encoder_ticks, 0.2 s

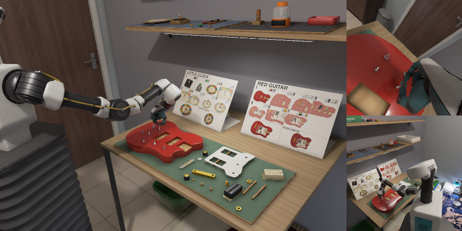R joints 51 24 49 54 -100 -86, 572 -337 862, 0 0 -100, 22 97 0, 6, tips 18 32 107, 18 61 108, 6 45 63, -10 42 57, -22 42 51. Torso joints 348. Base. Camera -558 -1007 1504, 81 42 -41, 42 -90 -8
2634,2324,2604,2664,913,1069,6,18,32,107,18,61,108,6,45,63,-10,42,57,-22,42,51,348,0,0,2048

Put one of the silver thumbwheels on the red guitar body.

2636,2323,2599,2663,914,1066,0,18,39,104,19,54,105,6,45,63,-11,43,56,-21,42,51,348,0,0,2048
